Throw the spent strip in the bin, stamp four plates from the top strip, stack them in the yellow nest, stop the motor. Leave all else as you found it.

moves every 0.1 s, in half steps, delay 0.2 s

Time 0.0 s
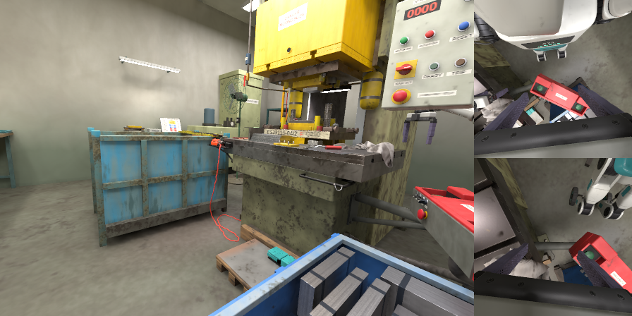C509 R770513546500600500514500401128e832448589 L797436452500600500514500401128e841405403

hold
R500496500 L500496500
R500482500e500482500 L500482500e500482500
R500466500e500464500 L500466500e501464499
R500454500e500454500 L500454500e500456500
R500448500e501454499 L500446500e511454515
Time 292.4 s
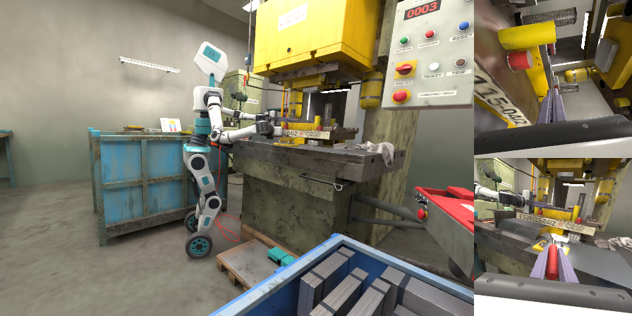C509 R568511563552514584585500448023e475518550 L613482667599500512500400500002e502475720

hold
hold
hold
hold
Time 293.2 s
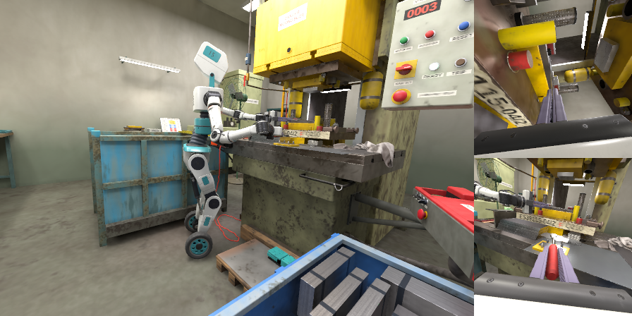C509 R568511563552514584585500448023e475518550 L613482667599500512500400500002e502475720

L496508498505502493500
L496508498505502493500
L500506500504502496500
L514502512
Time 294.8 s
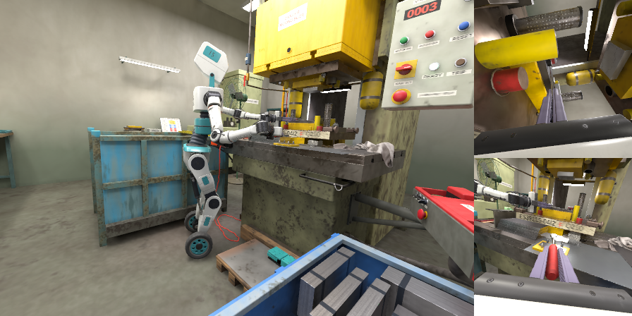C509 R568511563552514584585500448023e475518550 L625481677599501511501400499002e503473720

L503502506e501492513
L507502510499502499500
L512502513
L514502512500500500500
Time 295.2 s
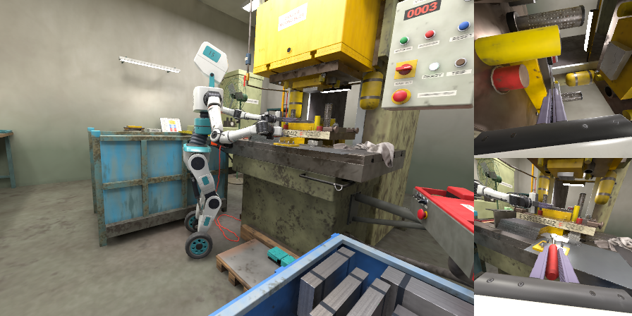C509 R568511563552514584585500448023e475518550 L625482676599500511500400500002e503473719

L514502512
L508502509
hold
hold
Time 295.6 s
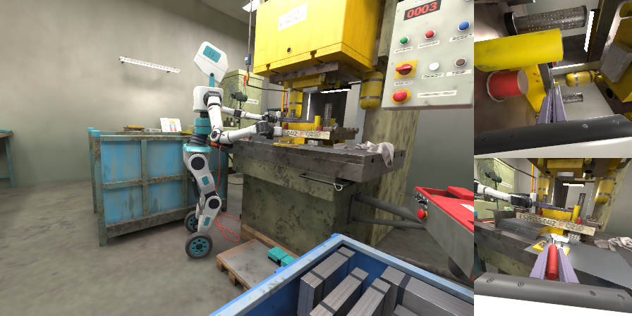C509 R568511563552514584585500448023e475518550 L628482678600500510500400500002e503472719

hold
hold
hold
hold
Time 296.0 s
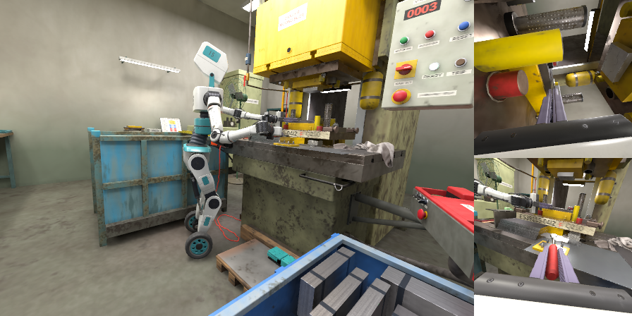C509 R568511563552514584585500448023e475518550 L628482678600500510500400500002e503472719

hold
hold
R500514500
R499528501501502499500
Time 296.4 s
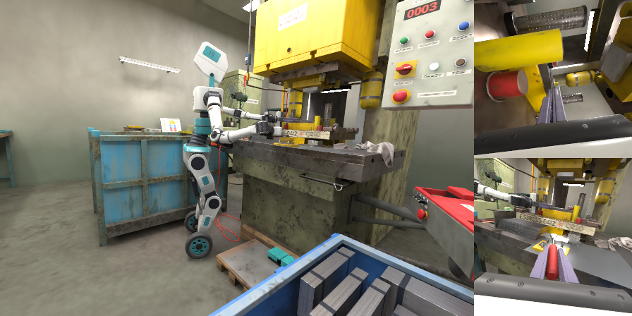C509 R568511563552514584585500448023e475518550 L628482678600500510500400500002e503472719

R497534500
R497530497
R501520499
R507510499
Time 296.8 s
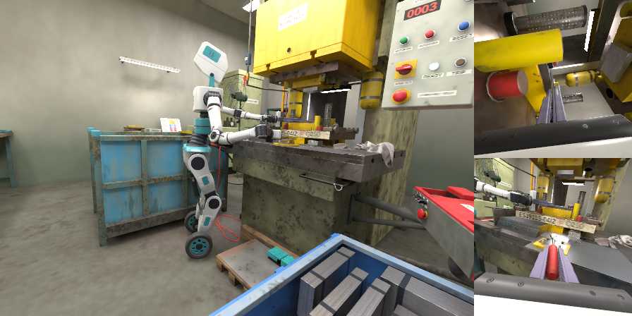C509 R568515563553513584585500447023e473519551 L628482678600500510500400500002e503472719

R508504503
R504502507
R498504507
R493506504
